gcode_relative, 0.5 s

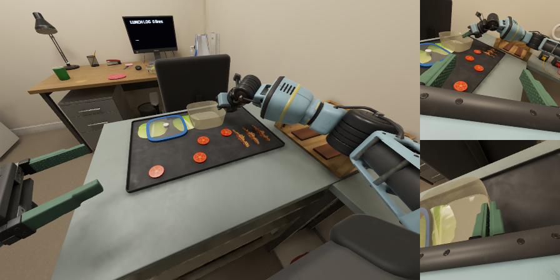R 780 -299 56, 74 9 -66, -3 -99 -17, 3. L 456 113 184, 37 -93 -7, -92 -38 7, 110. Base. Head -22 41. Camera 240 -31 375, 70 -28 -66, -37 -93 0

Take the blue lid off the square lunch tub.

T1 G91 G1 X0.0 Y0.0 Z0.0 A0.0 B0.0 C0.0 S0.4
T2 G91 G1 X62.7 Y-37.7 Z-13.1 A0.5 B9.9 C1.6 S110.0
